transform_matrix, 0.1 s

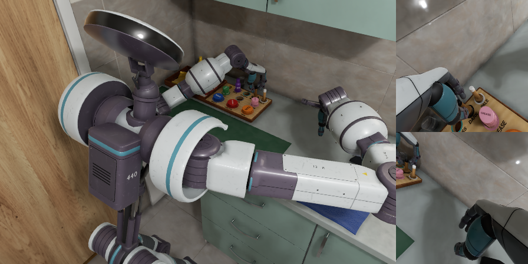R 716 -371 113, 0 0 -100, 100 7 0, 40, tips 21 28 153, 30 88 154, 6 88 155. L 881 30 82, 5 -5 -100, -92 40 -6, 24, tips 21 -36 153, 30 -79 155, 5 -81 155. Base. Camera -392 -560 1004, 59 46 -66, 58 -81 -5
right matrix: -0.072 0.997 -0.003 0.716 0.997 0.072 -0.003 -0.371 -0.003 -0.003 -1.000 0.113; gripper: 0.040; thumb: 0.021 0.028 0.153; index: 0.030 0.088 0.154; middle: 0.006 0.088 0.155
left matrix: -0.399 -0.916 0.049 0.881 -0.917 0.397 -0.046 0.030 0.022 -0.064 -0.998 0.082; gripper: 0.024; thumb: 0.021 -0.036 0.153; index: 0.030 -0.079 0.155; middle: 0.005 -0.081 0.155
base: 0.000 0.000 0.000

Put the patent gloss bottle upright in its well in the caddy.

right matrix: -0.072 0.997 -0.003 0.716 0.997 0.072 -0.003 -0.371 -0.003 -0.003 -1.000 0.112
left matrix: -0.399 -0.916 0.049 0.881 -0.917 0.397 -0.046 0.030 0.022 -0.063 -0.998 0.106
